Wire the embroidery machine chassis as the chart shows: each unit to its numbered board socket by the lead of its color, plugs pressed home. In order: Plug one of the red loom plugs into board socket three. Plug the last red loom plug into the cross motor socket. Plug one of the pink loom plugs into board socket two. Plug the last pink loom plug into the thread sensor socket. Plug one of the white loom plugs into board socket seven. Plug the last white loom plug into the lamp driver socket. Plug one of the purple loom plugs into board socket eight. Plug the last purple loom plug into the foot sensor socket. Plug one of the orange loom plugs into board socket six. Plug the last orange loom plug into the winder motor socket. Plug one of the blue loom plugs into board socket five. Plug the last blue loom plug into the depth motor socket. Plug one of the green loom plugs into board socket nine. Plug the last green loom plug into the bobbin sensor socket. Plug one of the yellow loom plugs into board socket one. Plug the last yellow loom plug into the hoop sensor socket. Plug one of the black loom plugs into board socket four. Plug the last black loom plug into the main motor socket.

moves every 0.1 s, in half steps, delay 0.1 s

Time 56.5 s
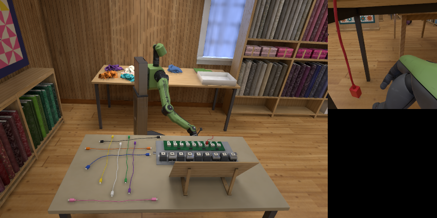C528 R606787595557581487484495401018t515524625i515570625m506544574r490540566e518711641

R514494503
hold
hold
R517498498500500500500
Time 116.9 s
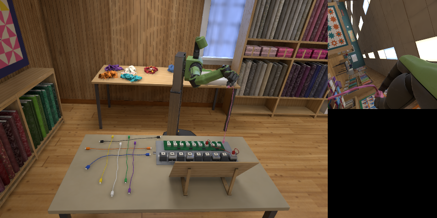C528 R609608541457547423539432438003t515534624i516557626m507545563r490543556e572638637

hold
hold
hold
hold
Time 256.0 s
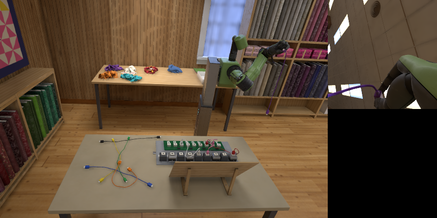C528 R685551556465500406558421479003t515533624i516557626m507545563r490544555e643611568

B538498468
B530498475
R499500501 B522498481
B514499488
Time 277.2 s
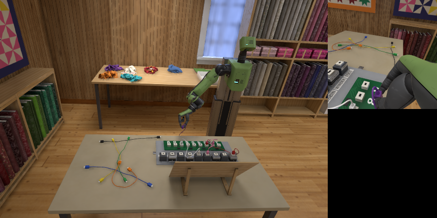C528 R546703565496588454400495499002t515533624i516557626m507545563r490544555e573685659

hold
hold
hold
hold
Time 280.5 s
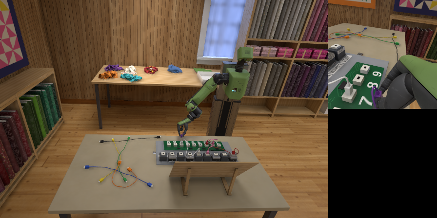C528 R546723565495588454400494499002t515533624i516557626m507545563r490544555e573706659

R436452499497508514500
R428442496494508514500
R438432478487508510500
R462434456479504504500
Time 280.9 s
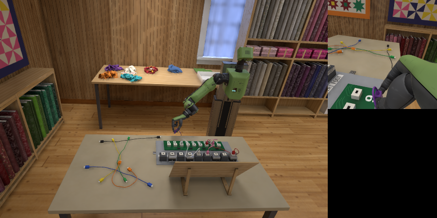C528 R531712564485586451401485505002t515533624i516557626m507545563r490544555e567699658

R495464439473498495500
R522504436475492488500
R521536458485492490500
R509552486495494494500
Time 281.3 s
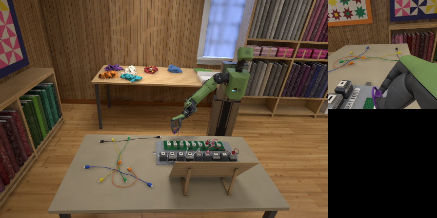C528 R532707550490577436400491505002t515533624i516557626m507545563r490544555e569698650

R501538501
hold
R500500500
hold
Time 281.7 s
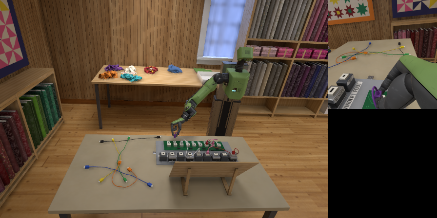C528 R532714550493576435400493503002t515533624i516557626m507545563r490544555e571701651

hold
hold
hold
hold
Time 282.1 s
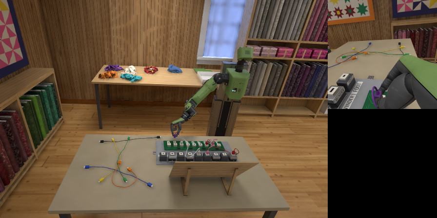C528 R532714550493576435400493503002t515533624i516557626m507545563r490544555e571701651

hold
hold
hold
hold
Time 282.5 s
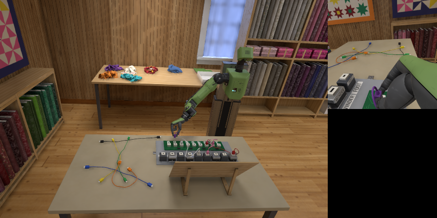C528 R532714550493576435400493503002t515533624i516557626m507545563r490544555e571701651

hold
hold
R505518487500498497500
R508536476502496493500
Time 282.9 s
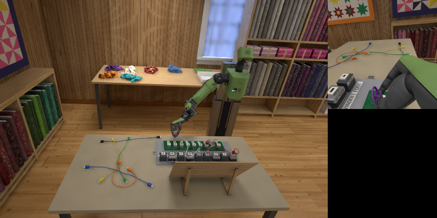C528 R532714550493576435400493503002t515533624i516557626m507545563r490544555e571701651

R506544480502496493500
R503540492
R500524500
hold
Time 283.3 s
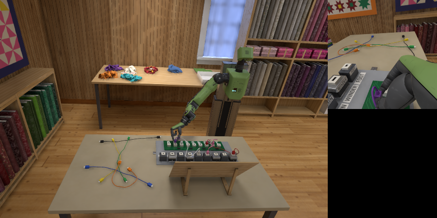C528 R533723546498577436400497500002t515533624i516557626m507545563r490544555e574703649

R500500500500500500500
hold
hold
hold
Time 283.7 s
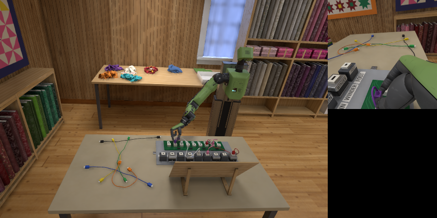C528 R533723546498577436400497500002t515533624i516557626m507545563r490544555e575703649

R501502501t502516495i503482493
R503506500t502518494i504480492
R503508500500498500500t502519494i504479492
R501508501i502479491
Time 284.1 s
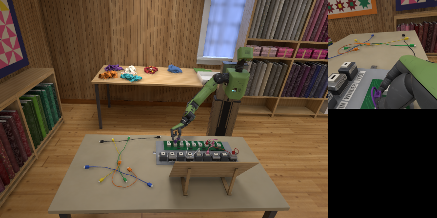C528 R533724546498577436400498500002t514534624i521556626m507545563r490544555e575703649

R503506503
R504504504
R504504507500500500500
R504506507
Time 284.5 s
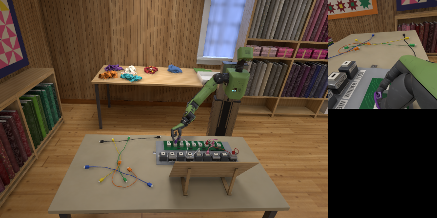C528 R534725547498576435400497499002t511533624i519555626m507545563r490544555e575704651

R505504506
R504502504
R500502503
hold
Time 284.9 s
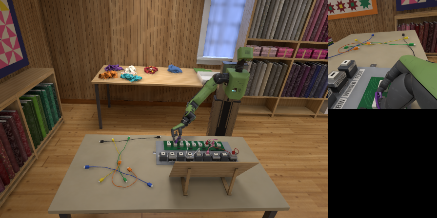C528 R535725548498576435400497499002t511533624i519555626m507545563r490544555e574704652

R499504499
R496506496
R497506494500498500500
R497508494501496501500
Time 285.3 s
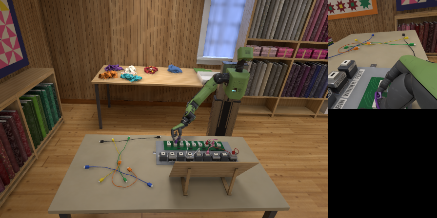C528 R534725548498576435400497499002t511533624i519555626m507545563r490544555e575704651

R496512496
R496514498501498501500
hold
hold
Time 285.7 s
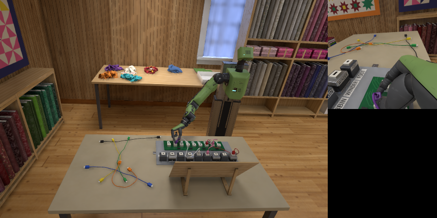C528 R535725547499576435400496497002t511532624i519554625m507545563r490544555e575704651

hold
hold
hold
R497496500501504499500t505519494i500483493
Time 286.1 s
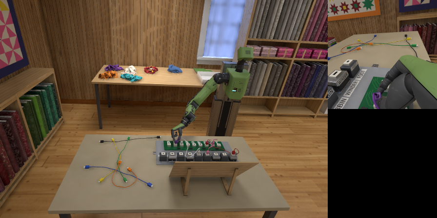C528 R535725547499576435400496496002t511532625i519554625m507545563r490544555e575704651

R499478499501506499500t505517495i500485494
R500464497500506500500t505516495i502485494
R504458499i503485495
R504472502t505515496i503486495
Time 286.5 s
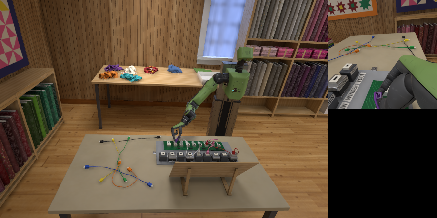C528 R535719547497576436400496500003t511532624i516555626m507545563r490544555e574703650

Ri502486495
hold
R499500499
Rt505514496
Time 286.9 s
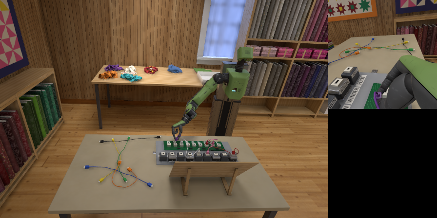C528 R535718547497576436400496500003t511532625i516555626m507545563r490544555e574702649

hold
hold
R501498499
hold
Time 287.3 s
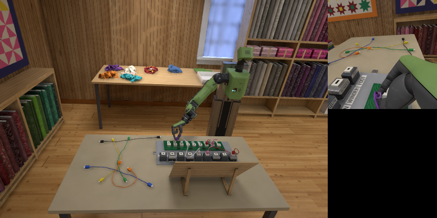C528 R535718547497576436400496500003t512532625i516555626m507545563r490544555e574702649

R501498501
hold
hold
hold
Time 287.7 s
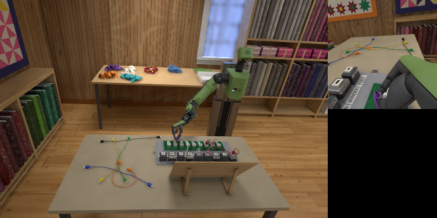C528 R535718547497576436400496500003t512532625i516555626m507545563r490544555e574702649

hold
hold
hold
hold
hold
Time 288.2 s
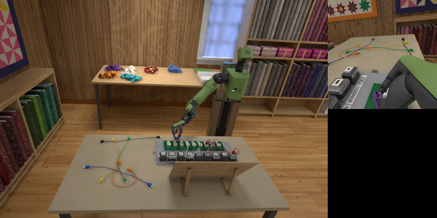C528 R535718547497576435400496500003t512532625i516555626m507545563r490544555e574702649

hold
hold
hold
hold
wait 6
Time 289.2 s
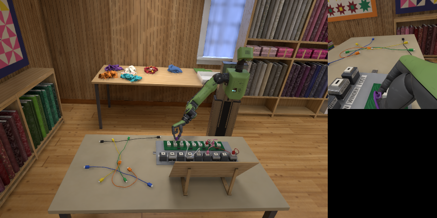C528 R535718547497576435400496500003t512532625i516555626m507545563r490544555e574702649

hold
B494500500
B481500500
B469500502
B467500506
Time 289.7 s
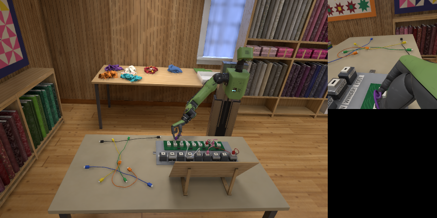C528 R534719551496577436400496501003t513532625i516555626m507545563r490544555e573702654

B475499506
hold
hold
hold
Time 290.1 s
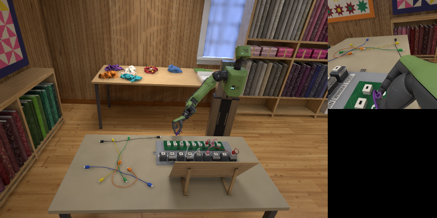C528 R536717562497576435400496500003t513532625i516555626m507545563r490544555e575702663

hold
hold
R501498501
hold
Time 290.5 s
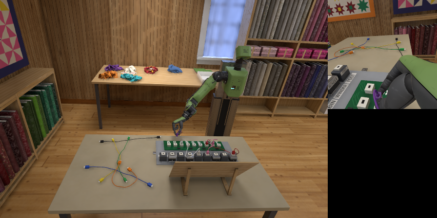C528 R536718561497576435400496500003t513532625i516555626m507545563r490544555e575702663

hold
hold
hold
B500500500
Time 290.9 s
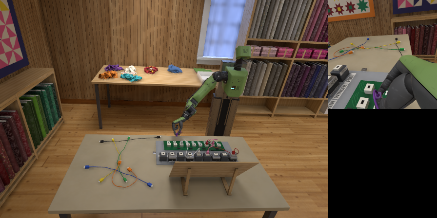C528 R536718561497576436400496500003t513532625i516555626m507545563r490544555e575702663

hold
hold
hold
hold
hold
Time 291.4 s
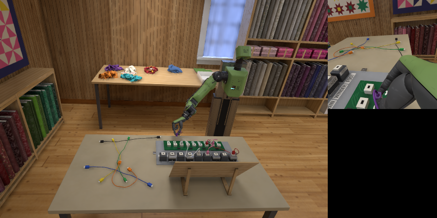C528 R536718561497576435400496500003t513532625i516555626m507545563r490544555e575702663

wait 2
R499500499
R491500484503506494500
R481500468503510489500
R483500456505512485500
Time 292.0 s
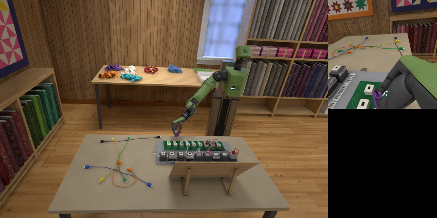C528 R534718558497577436400499503003t513532625i516555626m507545563r490544555e575702660

R487500454508512482500
R496502455506510480500
R503506459505506482500
R504516475503502489500
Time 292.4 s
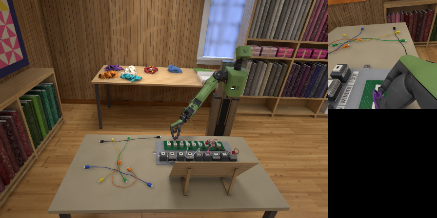C528 R533719548504580440401513511003t513532625i516555626m507545563r490544555e580696645

R502524493
R498518504
hold
R500500500
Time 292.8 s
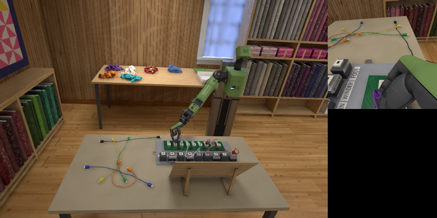C528 R533723546506580441402516511003t513532625i516555626m507545563r490544555e582694641

hold
hold
R500506500497498503500t503516495i502485494
R501510501493498504500t504520494i503481493
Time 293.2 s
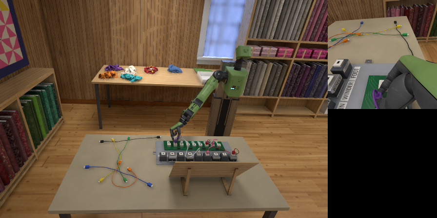C528 R533723546506580440402515511003t513532625i516555626m507545563r490544555e582694641

R500512503i504481492
R500508500499498501500
R501506501t504521493i504480492
R504506504
